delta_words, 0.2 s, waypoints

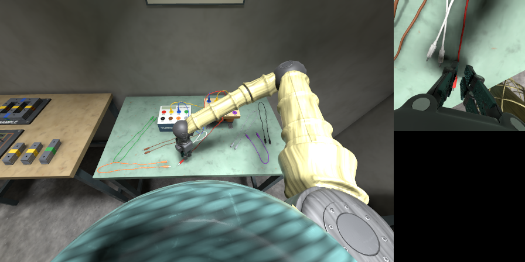R -63 763 402, 3 100 -4, 67 -5 -74, 16. Base. Head -16 53. Camera 812, 0 80 60, 100 0 0

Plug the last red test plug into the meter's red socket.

R left 2 down 8 away 2 tipaway 2 ccw 4 tipleft 1 B500500500 E500500
